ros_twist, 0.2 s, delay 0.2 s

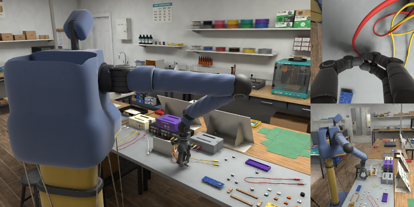R 343 -529 30, -1 0 -100, 94 -33 0, 0, tips 0 -9 159, 15 6 161, -15 3 160. Base. Camera -1070 -642 890, 93 19 -30, 20 -98 -1

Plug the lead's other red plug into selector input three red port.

twist: {linear: {x: 0.002, y: 0.016, z: -0.030}, angular: {x: 0.00, y: 0.00, z: 0.00}}
gripper: {position: 0.000}
thumb: {thumb_x: 0.000, thumb_y: 0.000, thumb_z: 0.000}
index: {index_x: 0.000, index_y: 0.000, index_z: 0.000}
middle: {middle_x: 0.000, middle_y: 0.000, middle_z: 0.000}
cmd_vel: {linear: {x: 0.000, y: 0.000}, angular: {z: 0.00}}
